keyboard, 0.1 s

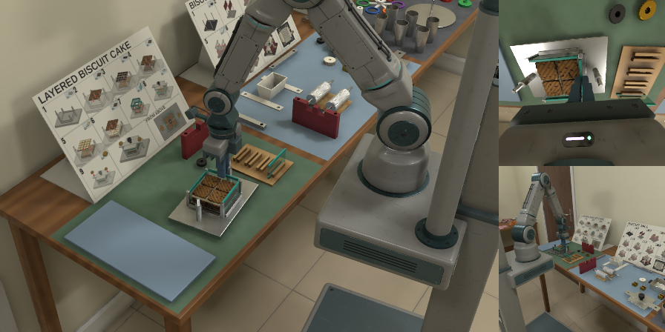R -55 1106 1299, 0 100 -1, 44 1 90, 3. Base. Camera 1982, 1 64 77, 100 -1 0

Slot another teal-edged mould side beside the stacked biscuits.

> f2 x3
